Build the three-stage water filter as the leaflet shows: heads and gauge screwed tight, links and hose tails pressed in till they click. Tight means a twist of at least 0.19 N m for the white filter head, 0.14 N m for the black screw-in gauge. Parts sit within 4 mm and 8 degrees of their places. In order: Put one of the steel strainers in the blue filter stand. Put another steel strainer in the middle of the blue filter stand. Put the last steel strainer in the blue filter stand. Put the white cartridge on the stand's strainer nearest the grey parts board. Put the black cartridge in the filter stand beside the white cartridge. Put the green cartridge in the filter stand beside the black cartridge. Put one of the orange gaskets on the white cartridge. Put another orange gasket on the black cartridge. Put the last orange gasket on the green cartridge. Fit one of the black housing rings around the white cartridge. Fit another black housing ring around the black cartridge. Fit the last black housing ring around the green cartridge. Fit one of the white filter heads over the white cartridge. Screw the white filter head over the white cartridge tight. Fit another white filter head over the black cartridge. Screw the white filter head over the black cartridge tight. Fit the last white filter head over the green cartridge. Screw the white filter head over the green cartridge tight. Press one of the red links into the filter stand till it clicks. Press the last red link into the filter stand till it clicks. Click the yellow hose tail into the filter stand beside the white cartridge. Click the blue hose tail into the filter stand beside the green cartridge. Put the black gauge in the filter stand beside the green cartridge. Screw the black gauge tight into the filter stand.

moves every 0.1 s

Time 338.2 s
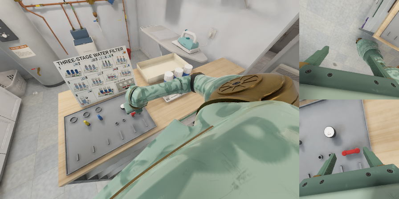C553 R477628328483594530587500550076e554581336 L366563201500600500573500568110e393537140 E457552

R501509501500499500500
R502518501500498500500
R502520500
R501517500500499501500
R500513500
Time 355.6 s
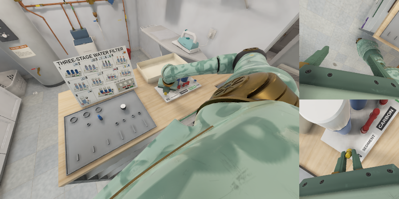C553 R528631366507595529597501474016e589552333 L366563201500600500573500568110e393537140 E457552

R500507499
hold
hold
hold
hold
R500503500
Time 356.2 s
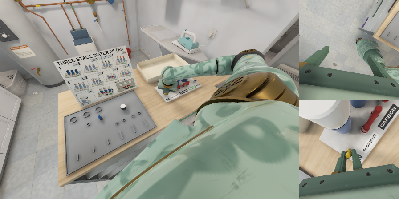C553 R528633366507595529597501474016e589553333 L366563201500600500573500568110e393537140 E457552

R500507501
R501509501
R501512501499500500500
R501513501
hold
hold
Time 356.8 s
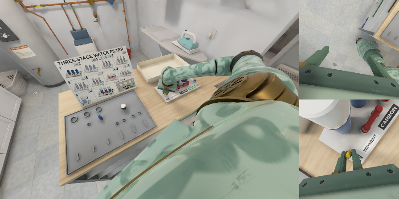C553 R528634367507595530597501474016e589554334 L366563201500600501573500568110e393538141 E457552

R501508500
R500504500
R500501500
R500497499
hold
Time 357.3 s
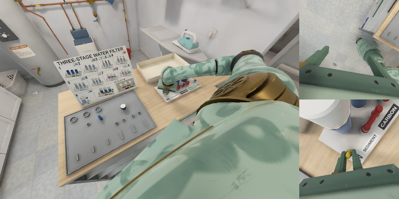C553 R528633366507595529597500474016e589554333 L366563201500600500573500568110e393537140 E457552

hold
hold
R500498499
R500499499500500500516
hold
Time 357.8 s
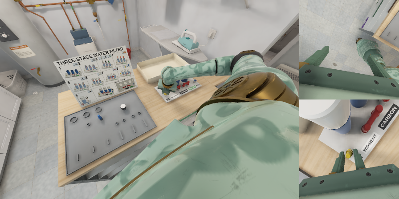C553 R528633366508595529597500474032e589554333 L366563201500600500573500568110e393537140 E457552

R500500499
hold
hold
hold
hold
R500493500
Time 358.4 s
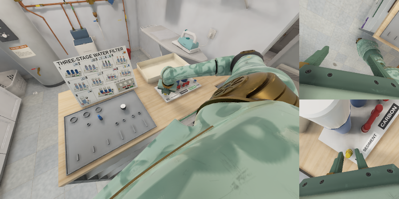C553 R528634366507595529597500474032e589554333 L366563201500600500573500568110e393537140 E457552

R500486500
R500484500
R499485498
R492482490500498500500
R483479480500496500500
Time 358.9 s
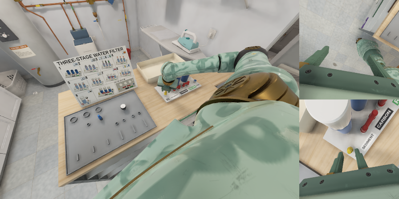C553 R526626364507595529597501475032e589550333 L366563201500600500573500568110e393537140 E457552

R471478475500493500500
R462481474500490500500
R455485475500489500500
R452489477500489500500
R451492479500489500500
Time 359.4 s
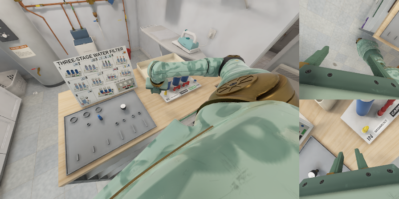C553 R506616352502595530600501492032e577562337 L366563201500600500573500568110e393537140 E457552

R450494479500490500500
R449496479499490500500
R449497480499489500500
R449498481500489500500
R449499481500489500500
